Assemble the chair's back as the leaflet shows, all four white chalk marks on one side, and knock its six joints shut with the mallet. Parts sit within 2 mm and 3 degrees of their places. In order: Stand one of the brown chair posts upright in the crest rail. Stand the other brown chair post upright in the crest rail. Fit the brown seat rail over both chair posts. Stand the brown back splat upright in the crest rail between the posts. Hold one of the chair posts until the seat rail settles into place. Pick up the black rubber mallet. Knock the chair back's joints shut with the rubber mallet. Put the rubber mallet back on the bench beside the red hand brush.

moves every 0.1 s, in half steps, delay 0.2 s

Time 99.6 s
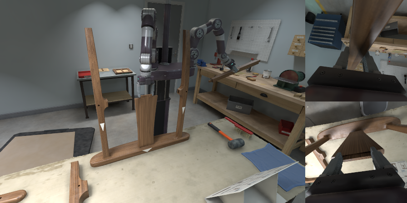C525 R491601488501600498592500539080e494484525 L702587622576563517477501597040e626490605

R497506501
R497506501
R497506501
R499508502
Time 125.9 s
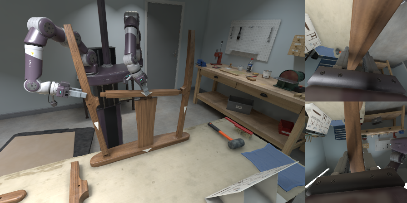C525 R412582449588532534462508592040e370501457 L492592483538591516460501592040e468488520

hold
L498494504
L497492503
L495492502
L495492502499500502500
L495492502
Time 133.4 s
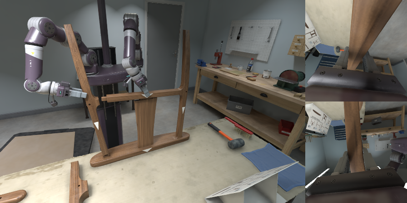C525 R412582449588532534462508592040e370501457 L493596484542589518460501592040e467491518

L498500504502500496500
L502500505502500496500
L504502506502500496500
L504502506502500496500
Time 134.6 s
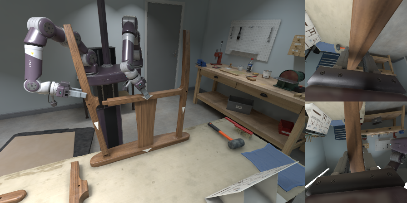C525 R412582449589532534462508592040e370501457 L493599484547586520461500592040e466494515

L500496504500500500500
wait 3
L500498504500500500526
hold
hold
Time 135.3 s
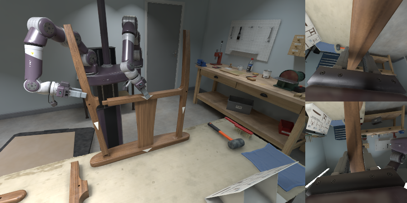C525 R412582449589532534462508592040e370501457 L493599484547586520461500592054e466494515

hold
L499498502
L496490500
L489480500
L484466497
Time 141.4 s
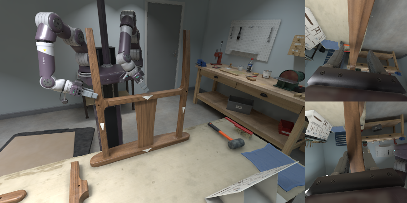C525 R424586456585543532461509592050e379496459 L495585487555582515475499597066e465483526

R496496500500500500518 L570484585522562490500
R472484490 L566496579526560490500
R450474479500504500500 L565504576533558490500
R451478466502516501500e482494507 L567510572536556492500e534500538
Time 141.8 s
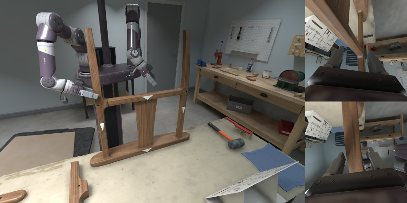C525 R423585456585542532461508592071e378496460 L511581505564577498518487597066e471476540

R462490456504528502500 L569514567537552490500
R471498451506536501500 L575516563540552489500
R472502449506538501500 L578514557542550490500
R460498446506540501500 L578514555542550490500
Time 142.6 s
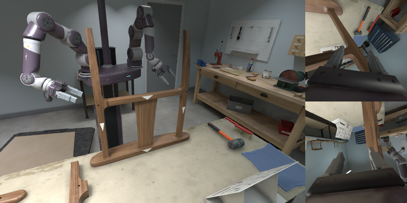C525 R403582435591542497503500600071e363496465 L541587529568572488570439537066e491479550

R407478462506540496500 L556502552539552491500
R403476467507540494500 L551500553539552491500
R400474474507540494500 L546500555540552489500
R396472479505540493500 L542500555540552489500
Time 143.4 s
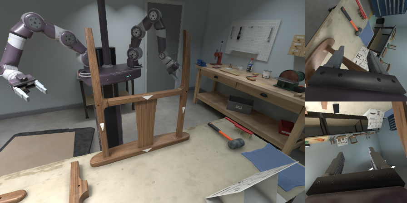C525 R362572421579537451556488582071e346496478 L563588551566572478552435445066e505481569

R488494502 L547502553540550489500
L553506549538550488500
L555508545539550486500
R503500499 L557510544539552486500
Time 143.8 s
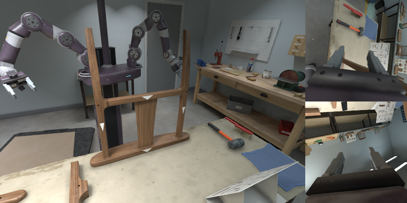C525 R354570421575536444564485576071e344495480 L572588562563573474520453414066e509483578

L560512543537552485500
L562518544535550485500
L562520544535550485500
R501498503 L551520537532542487500
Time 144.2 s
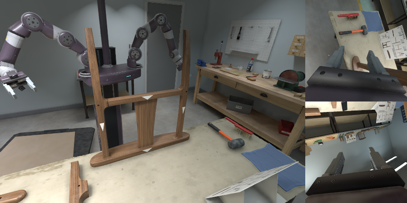C525 R354570420575536444563485576071e344495479 L584591572560575471480479404066e517489584

L540518528524532491500
L522510516513518495500
hold
hold
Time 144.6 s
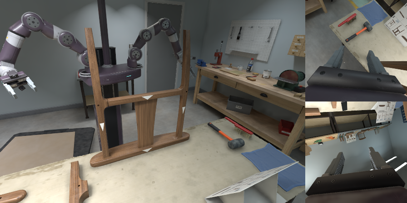C525 R355570421575536444563485576071e344495480 L594595579557576470453501412066e523495588

hold
hold
hold
R501500498 L503500499
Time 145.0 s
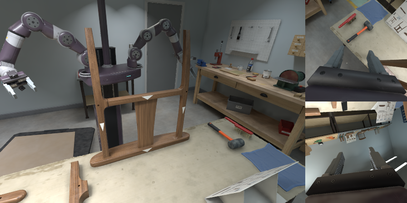C525 R354570421575536444563485576071e344495480 L594595579557576470452502412066e523495588

R500500496 L502500496
R500500496
hold
L500500500
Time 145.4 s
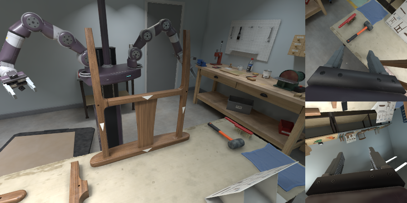C525 R355570420575536444563485576071e344496479 L595595579557576470452501412066e523495588

hold
B500501499
B500506494
B501516486
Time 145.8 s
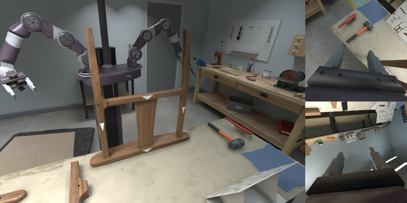C525 R354570420575536444564485576071e344496479 L595595579557576470452502412066e523495588

B503528476
B504538467
B504547460
B505555453
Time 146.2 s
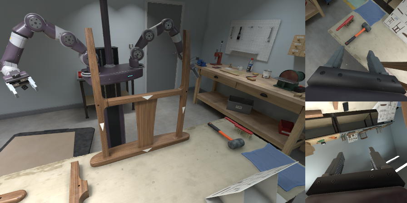C525 R353571430571536440568485572071e349495490 L603595572556576467447502415066e534495587

B507561447
B508564444
B508567441
B508566441
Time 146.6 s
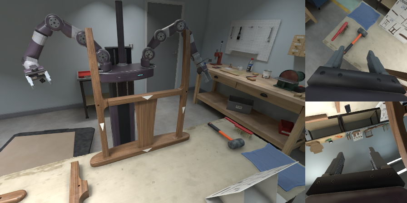C525 R358570455561536429578485560071e361496515 L627595558550576458434502425066e559495582

B508565442
B507563445
B506557450
B505550456
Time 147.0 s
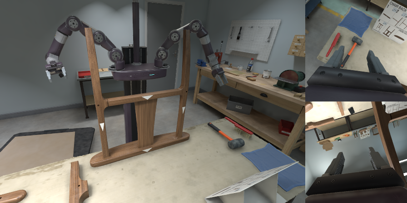C525 R366570481548536420588485546071e379496539 L648596536542576451422501437066e586495571

B505542463
B503532472
B502521481
B501511490
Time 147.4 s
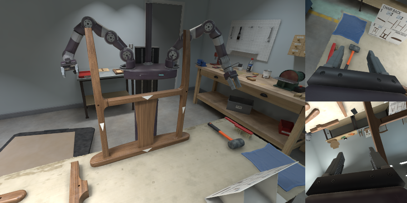C525 R374570497538536415592486536071e393496554 L661596520536576446416501446066e602494562

hold
hold
hold
hold
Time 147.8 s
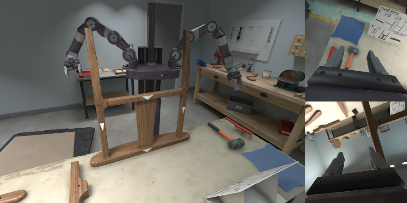C525 R374571499537536414593485534071e395496556 L662595517535576446415502447066e604494560

hold
hold
hold
hold
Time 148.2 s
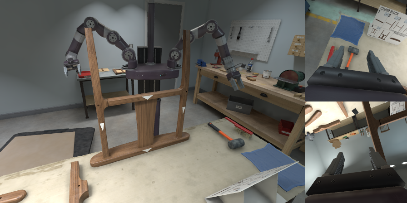C525 R375570499537536414593485534071e395496556 L662596517535576446415501447066e604495561

hold
L500500500
R500506500e500508500 L500508500e500508500
R502518501e500520500 L502520501e500520500
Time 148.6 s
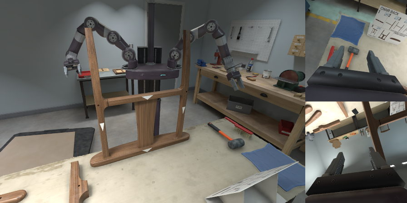C525 R374570499537536414593485534071e395496556 L662595517535576446415502447066e605495561

R502532501e500532500 L502532501e499532502
R500542500e498542499 L500540500e500540500
R500550500e496548498 L500550500e503548499
R500552500e496548500 L500552500e504550500
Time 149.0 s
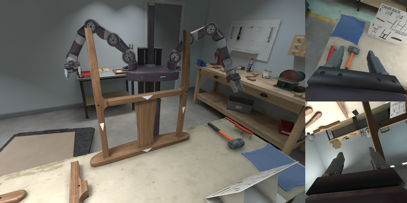C525 R375577499537536414593485534071e395502556 L662602517535576446415501447066e605501560

R500546500e498546499 L499546502e503546499
R500540500e500542500 L500540500e500540500
R501540503e500540500 L502540501e500542500
R501538503e502540501 L500538500e500540500
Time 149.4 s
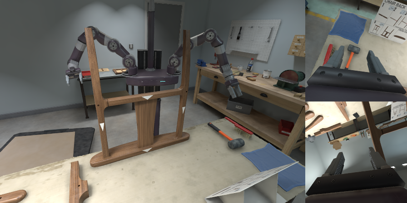C525 R374587499537536414593485534071e394512555 L662613517535576446415501447066e605511560

R500538500e502540501 L500538500e497540501
R500540500e500542500 L500540500e497542501
R500542500e500542500 L500540500e500542500
R500540500e502542501 L499540502e500540500
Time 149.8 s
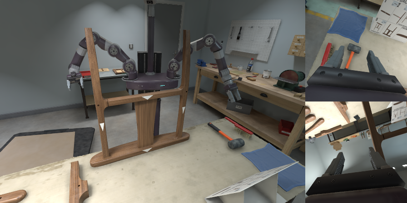C525 R375596499537536414593485534071e394521555 L662621517535576446415501447066e605520560

R500542500e500542500 L501544503e500544500
R502540501e500542500 L502542501e500544500
R502542501e500542500 L500542500e500542500
R500540500e500542500 L500540500e500540500
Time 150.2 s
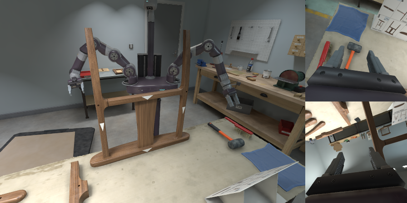C525 R375606499537536414593485534071e394530555 L662631517535576446415501447066e605529560

R500534500e504538502 L500534500e497536501
R500522500e506530501 L500524500e493528501
R499510502
hold
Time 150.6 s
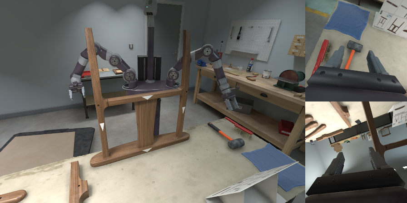C525 R375613499537536414593485534071e395538556 L662638517535576446415502447066e605537561

hold
hold
hold
L502530501504504502494
L504562502509508504500
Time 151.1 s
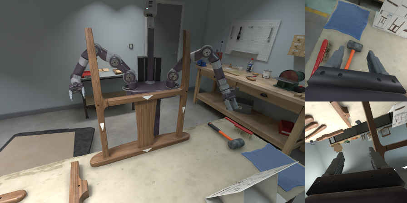C525 R374613499537536414593485534071e395538556 L662638517535576446415502447066e604537561

L508590501512510507500
R503498499 L510604502514512508500
L507612503517514507500
L507614503517514507500
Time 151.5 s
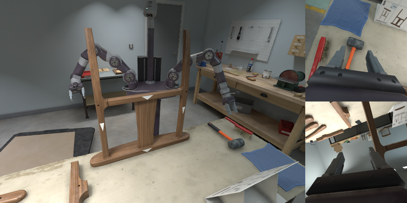C525 R374613499537536414593485534071e395538556 L663652517529581449412501453060e613549558

L507614503517512507500
L507610503517512507500
L507594503513512506500
L506572502509508504500
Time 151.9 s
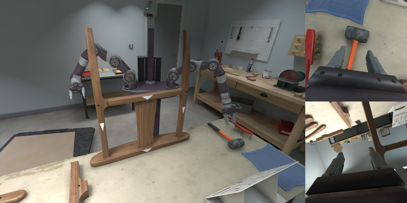C525 R375613499537536414593485534071e395538556 L664677518519588457407501462060e621569554

L504538502506504502500
hold
hold
L500498500
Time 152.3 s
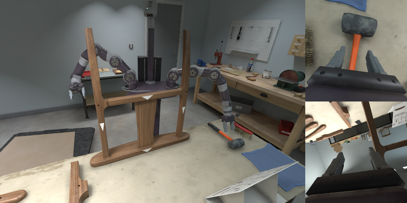C525 R375613499537536414593485534071e395538556 L666690518513591462405500467060e623578552

L500502500
L502512494502500501500
L505524489504500502500
L505538483506498502500
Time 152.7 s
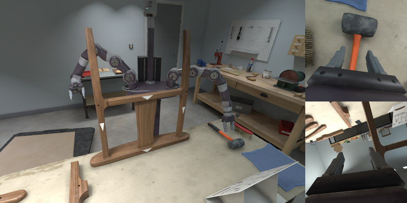C525 R374613499537536414593485534071e395538556 L665690518514591462406500467060e624580552

L506546481506498502500
L507550479508500501500
L507548479508500501500
L506542481506500502500
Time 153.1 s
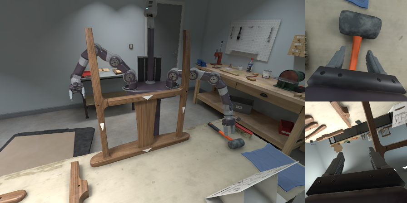C525 R375613499537536414593485534071e395538556 L667699514512593466406500467060e623590548

L506532485504498502460
L503516493502498501460
L501504498501500498460
L500498500499500497474
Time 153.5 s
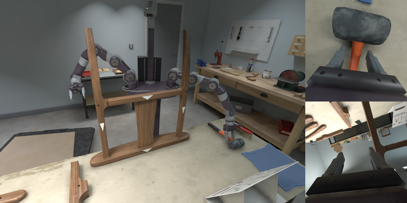C525 R375613499537536414593485534071e395538556 L668707511510595470406499466033e622600546

hold
hold
L500496500
L500478500
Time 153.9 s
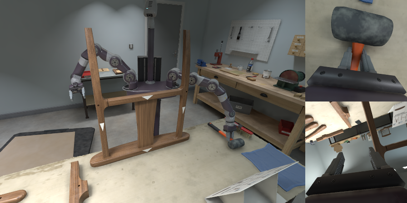C525 R375613499537536414593485534071e395538556 L668708511511595470406500466027e622599546

L500454500
L501426498497500501500
L496414500496500505500
L487416499491496511500
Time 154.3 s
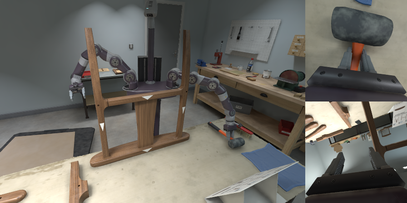C525 R375613499537536414593485534071e395538556 L668702510511595470406500466027e622591545

L478432495485492520500
L470446494479490528500
L466452492475488533500
L462456492472486536500
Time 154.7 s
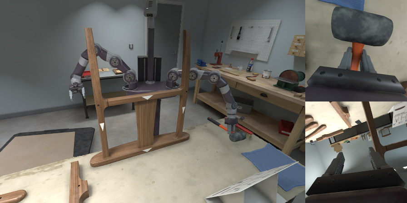C525 R375613499537536414593485534071e395538556 L664688510502593462408487463026e623580549

L460456492471486538500
L460454492471488538500
L462454492471488538500
L462454492471486538500
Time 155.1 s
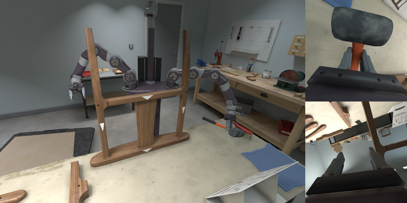C525 R375613499537536414593485534071e395538556 L656680507484581444420456459026e625579554

L462454492471486538500
L463452495471486538500
L463452495472488536500
L464452493472488536500
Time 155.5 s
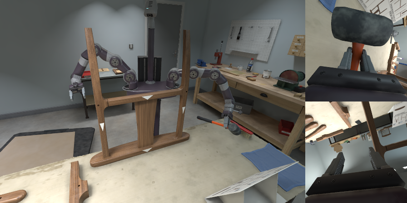C525 R375613499537536414593485534071e395538556 L648671505471561427440429464026e626580559

L464452493471488538500
L466452494471486538500
L465454496471486538500
L467454497471488538500
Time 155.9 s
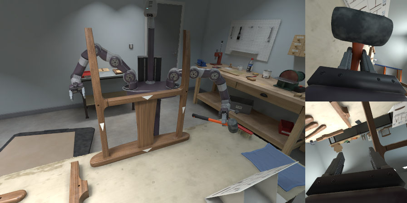C525 R375613499537536414593485534071e395538556 L640662504466536413465410476026e627582562

L468454497472488536500
L473460497477490529500
L478470499482494523500
L487482501488498512500
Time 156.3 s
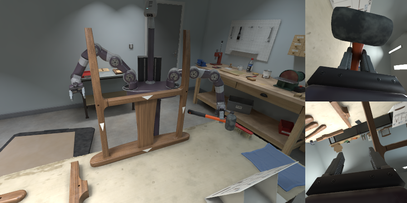C525 R375613499537536414593485534071e395538556 L634653503470509405492401493026e627585563

hold
hold
hold
B498496502
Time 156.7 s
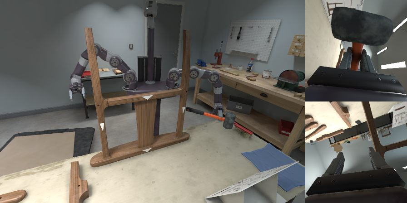C525 R375613499537536414593485534071e395538556 L632651502471500404500400500026e627586563

B495488505
B491478508
B487470511
L490490502 B484462514
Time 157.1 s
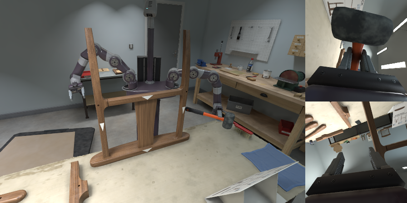C525 R372613498538536415592486535071e390539555 L629651505472501404500400499026e622586566

B481454517
B479449520
B476444522
B475440523
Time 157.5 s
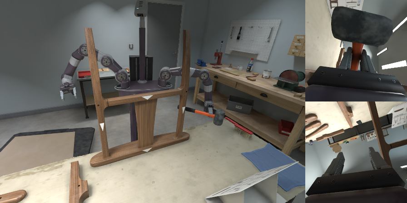C525 R356613497542536417591486540071e372539555 L612651517477501403500400499026e603586577

B474436524
B474435524
B473435525
B474436524
